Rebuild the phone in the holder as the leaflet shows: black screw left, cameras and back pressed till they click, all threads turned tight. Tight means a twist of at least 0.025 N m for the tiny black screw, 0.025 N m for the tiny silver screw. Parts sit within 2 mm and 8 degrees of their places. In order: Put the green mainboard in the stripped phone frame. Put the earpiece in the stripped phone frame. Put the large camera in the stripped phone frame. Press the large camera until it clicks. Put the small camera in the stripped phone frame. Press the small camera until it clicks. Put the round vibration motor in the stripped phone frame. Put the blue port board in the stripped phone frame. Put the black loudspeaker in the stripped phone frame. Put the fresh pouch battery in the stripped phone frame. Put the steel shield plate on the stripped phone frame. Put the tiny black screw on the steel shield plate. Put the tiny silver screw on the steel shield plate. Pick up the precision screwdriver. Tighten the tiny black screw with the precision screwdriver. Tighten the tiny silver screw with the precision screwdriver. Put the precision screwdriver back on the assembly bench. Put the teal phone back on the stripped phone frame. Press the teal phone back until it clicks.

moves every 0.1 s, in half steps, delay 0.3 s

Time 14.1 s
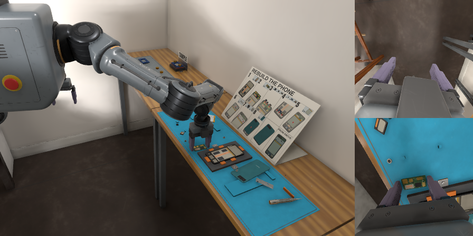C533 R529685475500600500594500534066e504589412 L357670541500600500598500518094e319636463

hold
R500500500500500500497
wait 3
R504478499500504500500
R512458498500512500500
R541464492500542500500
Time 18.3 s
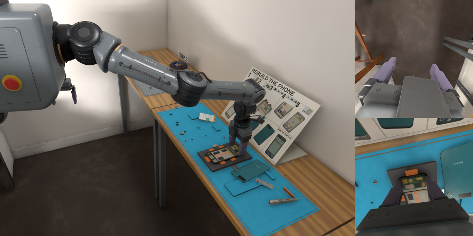C533 R569680468500600500543500410061e510589432 L357670541500600500598500518094e319636463

hold
hold
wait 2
R497490484498488498460e497502482
R493482465496474499460
R488488427494450499460 L500500498
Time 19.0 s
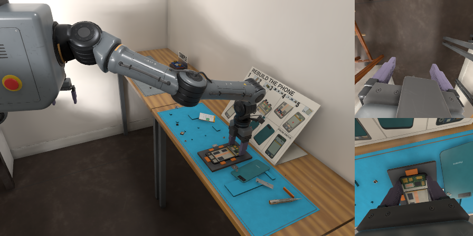C533 R569680468500600500543500410065e510589431 L357670541500600500598500518094e319636463

R481496398492426500500
R480500392490422500461e475484419
R482500404490432502500e469502434
R488506435494452501500e478508457
R495512464496472501500e486510480
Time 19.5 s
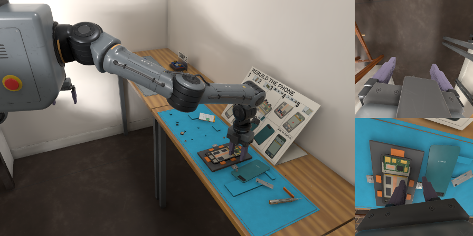C533 R566677450502600495578495438035e508586418 L357670541500600500598500518094e319636463

R497508484498488500500e495506493
hold
R500500500
hold
hold
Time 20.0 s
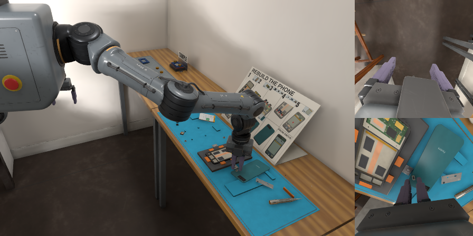C533 R564679437504600491594493466018e502587407 L357670541500600500598500518094e319636463

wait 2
R500510500500498500497
R502518500
R502516500498500498500
R502512500
R500510500
R500506498
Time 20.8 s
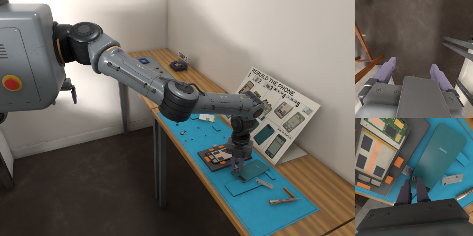C533 R564681437504600491594493467018e502587408 L357670541500600500598500518094e319636463

hold
hold
R500500500500500500497
hold
hold
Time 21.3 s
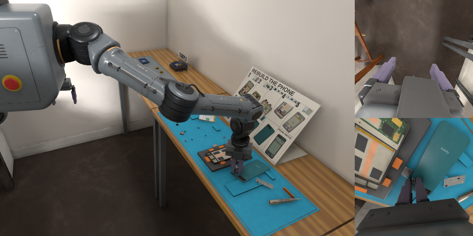C533 R564683437505599490594492466015e502588409 L357670541500600500598500518094e319636463

hold
R500500502500500500497
hold
R500500500500500500497
hold
hold
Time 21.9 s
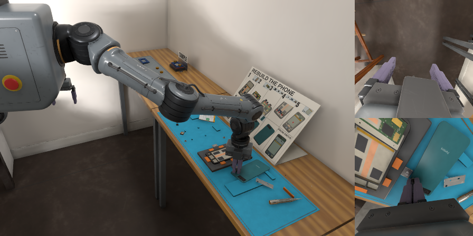C533 R564683437505599490594492466007e502588409 L357670541500600500598500518094e319636463

hold
R500484502500498500507
R503470507500492502500
R515472536503470506500
R525480567505446507500
R530488584505432507500e535486569
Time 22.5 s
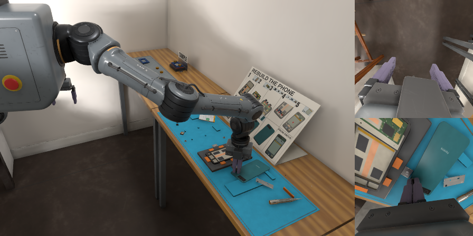C533 R564682437505599490594492467006e502587408 L357670541500600500598500518094e319636463

R530496584507430507500
R526500574507438507500
R522504561505448505500
R514510540504466501500
R506514519502482500500
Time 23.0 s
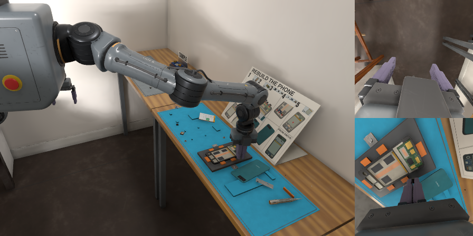C533 R570677454502600497599499516006e510583422 L357670541500600500598500518094e319636463

R503510504
hold
hold
R500500500
hold
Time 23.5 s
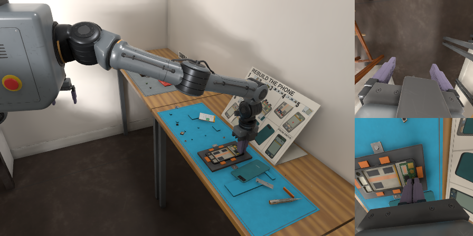C533 R573679463500600500590500543006e513581434 L357670541500600500598500518094e319636463

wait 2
R500502502
R503504504
R502502502
R500500498
hold
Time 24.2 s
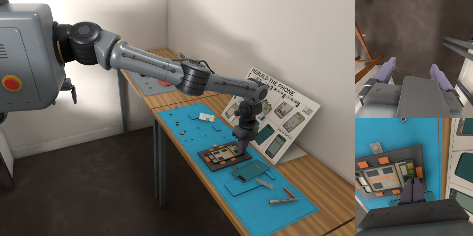C533 R574680464500600500590500543006e513582434 L357670541500600500598500518094e319636463

hold
R500500500
hold
hold
hold
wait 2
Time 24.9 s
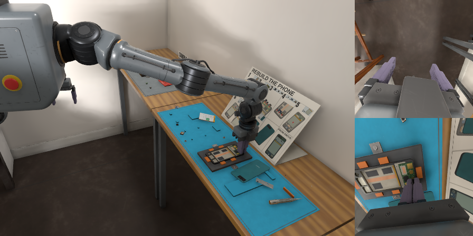C533 R574680464500600500590500543006e513582435 L357670541500600500598500518094e319636463

hold
R500502500
R500504500 L500504500
R500504500e502502498 L500506500e500506500
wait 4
R500502500500498500510
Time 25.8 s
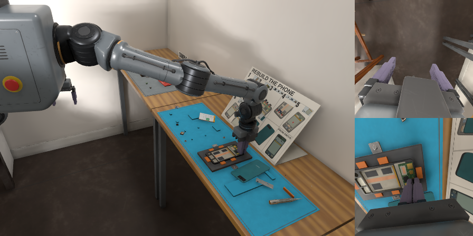C533 R574680463500600500590500543006e513582434 L357671541500600500598500518094e319637463

R500502500500498500506
hold
hold
hold
R503498504
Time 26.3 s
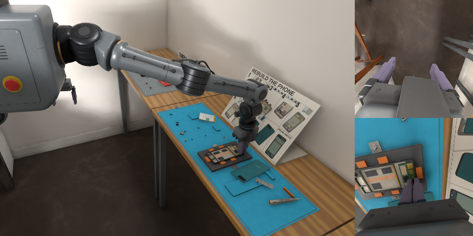C533 R573680463500600499590501544010e513582435 L357671541500600500598500518094e319637463

R501496504502500500500
R502498502
hold
hold
R498496500
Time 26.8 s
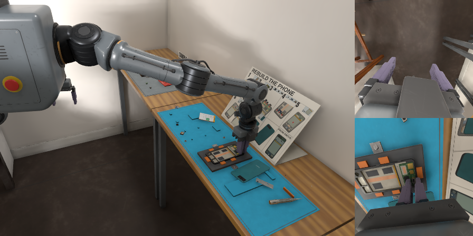C533 R574680464500600500590500544012e513582434 L357671541500600500598500518094e319637463

R499492496
R498494480
R497498464
R497504472
R498508490
R501506504
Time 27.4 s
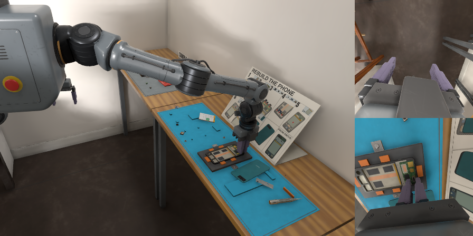C533 R574679462500600500590500544012e513581432 L357671541500600500598500518094e319637463

R501504504
hold
R498502502
R497500505
R497500507
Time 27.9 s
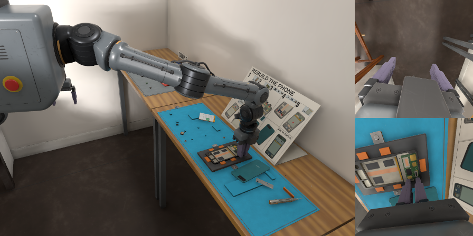C533 R573680459500600500590500544012e513581430 L357671541500600500598500518094e319637463

hold
R500500500
hold
R500498500
R500490500
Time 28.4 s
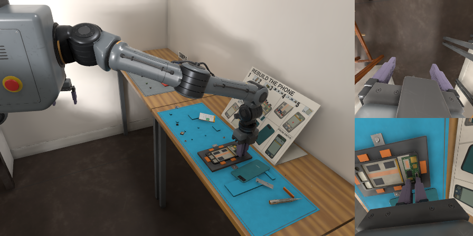C533 R573680460500600500590500544012e512582430 L357671541500600500598500518094e319637463

R500484500
R500488500
hold
hold
hold
hold
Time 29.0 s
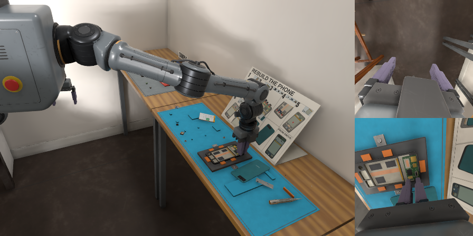C533 R573678460500600500590500544012e513580429 L357671541500600500598500518094e319637463

R491492508500502500508
R477486520500506500500
R450488540500510500500e488516468
R428494560500512500500e484526468
R416498571500514500500
R414500575500516500500
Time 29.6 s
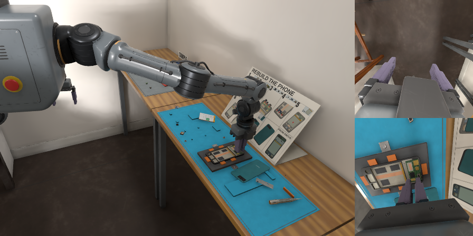C533 R569676463500600500591500541012e512580427 L357671541500600500598500518094e319637463

R414500573500516502500
R414500575500514502500
R412500575500516500500
R412500575500516500500
R414502573500516502500e512494541
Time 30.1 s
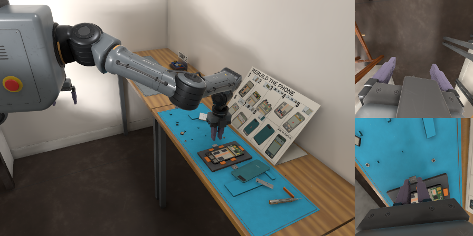C533 R546675482500600500596500528020e509587422 L357671541500600500598500518094e319637463

R414502573500516502500e515486548
R414502573500516502500
R416504573500516502500e514484565
R423508565500514500500e517464570
R437510553500510500500
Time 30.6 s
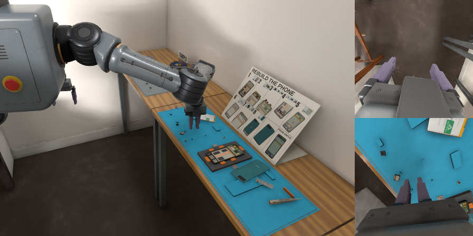C533 R521676503500600500599500513020e511587432 L357671541500600500598500518094e319637463

R460516534500506502500
R481522516500504502500
R494516503
hold
R500500502502500500500
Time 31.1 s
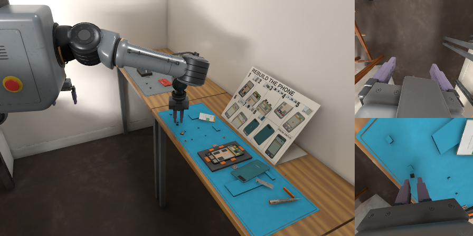C533 R505679517500600499600500503020e514582450 L357671541500600500598500518094e319637463

hold
hold
hold
hold
R500508498
R500518498
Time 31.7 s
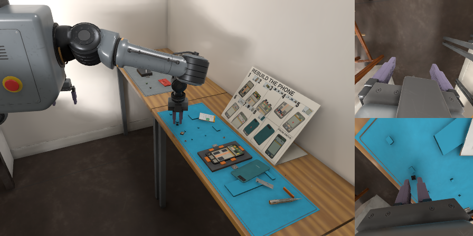C533 R504680517500600500600500502020e514581451 L357671541500600500598500518094e319637463

R500518500
R500514502
R500508500
R500504500
hold
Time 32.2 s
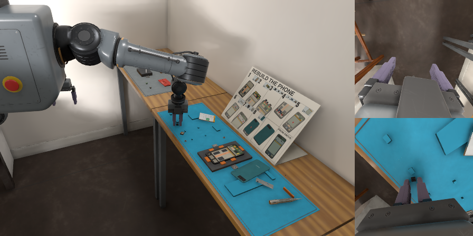C533 R504684517500600500600500502020e514582452 L357671541500600500598500518094e319637463

R500502500
R500500500500502500497
hold
hold
hold
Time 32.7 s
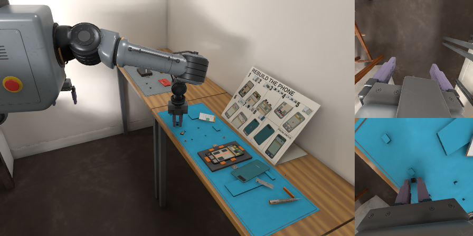C533 R504685517500600500600500502020e514582453 L357671541500600500598500518094e319637463

R500500500500500500497
hold
R500500500500500500497
hold
R500500500500500500497
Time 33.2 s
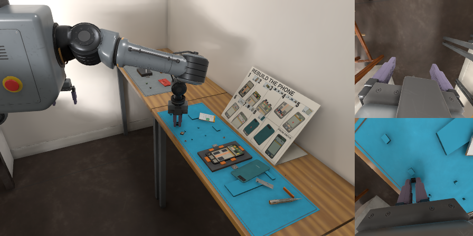C533 R504685517500600500600500501014e514582453 L357671541500600500598500518094e319637463

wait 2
R500480500
R507460495500502500500
R538462473498518500500
R572470448498538500500
R591482432500548500500
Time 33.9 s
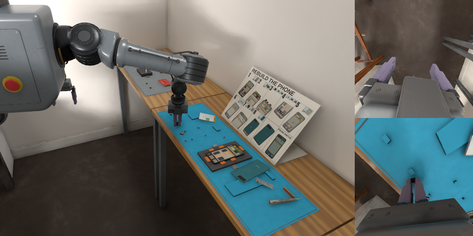C533 R504683517500600500600500501011e514582452 L357671541500600500598500518094e319637463

R597492431500548500500
R597496431500550500500
R597498433500550500500
R597500431498550498500
R597500431498550498500
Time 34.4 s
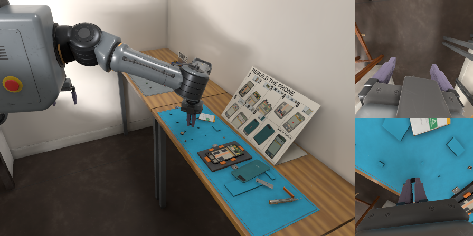C533 R523675504499600500595501469011e512587435 L357671540500600500598500518094e319637463

R595502431500550498500
R595502433500548498500
R588504439500544500500
R576508449500538498500
R549514468500526498500
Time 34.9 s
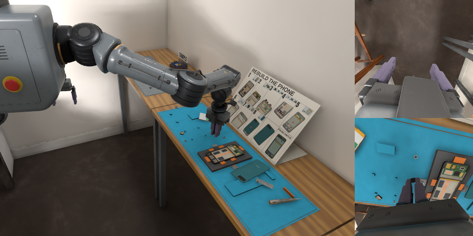C533 R550675485500600500569500428011e510587428 L357671541500600500598500518094e319637463

R523520483500514498500
R509514496
hold
hold
hold
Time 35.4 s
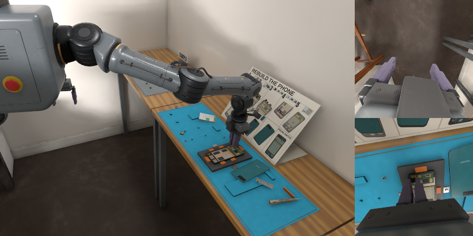C533 R567678473500600500544500410011e512586432 L357671541500600500598500518094e319637463

hold
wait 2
R500504500
R500508498
R500506500
R500504500
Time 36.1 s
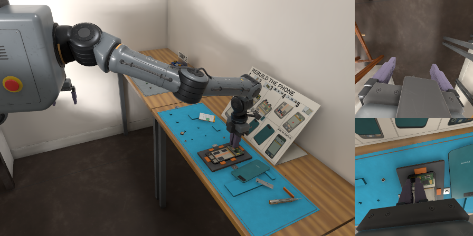C533 R567679473500600500544500410011e512586432 L357671541500600500598500518094e319637463

hold
R500502500
R500502500
R500502500
hold
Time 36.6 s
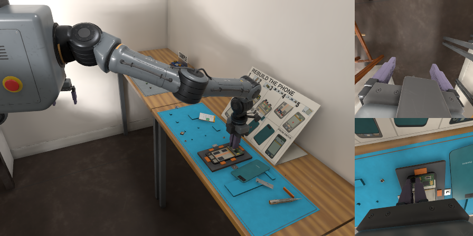C533 R567680473500600500544500410011e511587432 L357671541500600500598500518094e319637463

hold
R498502500500502500500
hold
hold
R498502498500498502500
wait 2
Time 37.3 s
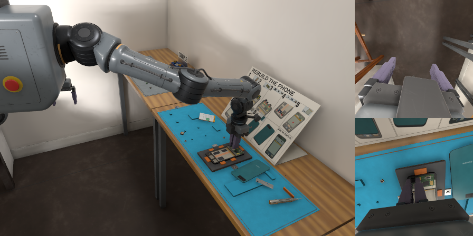C533 R567680473500600500543500410011e511587432 L357671541500600500598500518094e319637463

hold
R500504500
R500504500500500500505
hold
hold
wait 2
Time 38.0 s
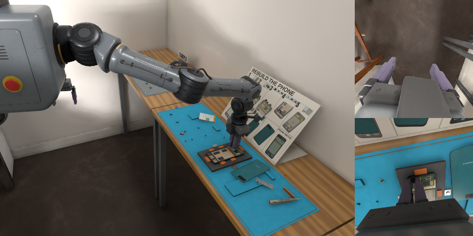C533 R567680473500600500544500410011e511587433 L357671541500600500598500518094e319637463

R498502500
R498500500
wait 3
R500494500
R498490502
R496494509
R493498516
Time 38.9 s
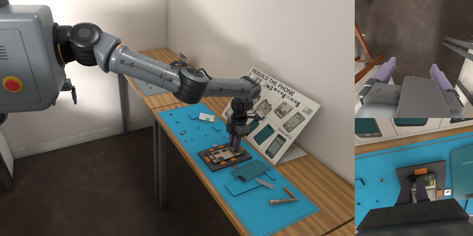C533 R567680473500600500544501410016e511587433 L357671541500600500598500518094e319637463

R492502514
R497506507
R500510500
R500510500
R500514500
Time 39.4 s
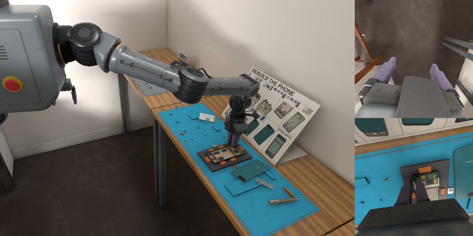C533 R566679475500600500544500410016e512587433 L357671541500600500598500518094e319637463

R500518498
R498518498500500500500
hold
hold
R496502503502498500500
